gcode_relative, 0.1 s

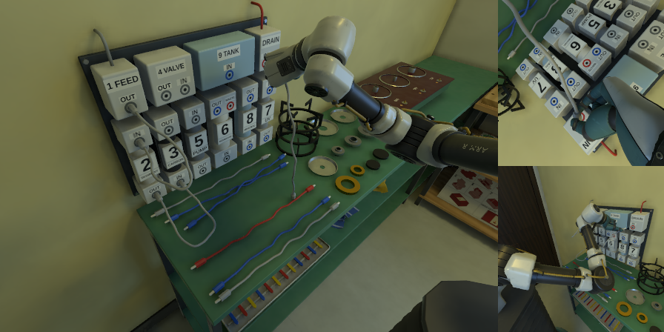R 443 -575 1183, 6 -92 -38, 87 23 -44, 4, tips 16 33 124, 16 58 125, 7 45 63, -10 43 56, -22 42 51. Base. Camera 388 119 1481, 15 -73 -67, -98 -21 1

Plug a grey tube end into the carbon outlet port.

G91 G1 X19.0 Y16.0 Z-13.6 A4.4 B-0.9 C4.8 S0.3
M100 (thumb) 0.1 2.5 -1.5
M100 (index) 0.5 -2.2 -1.1
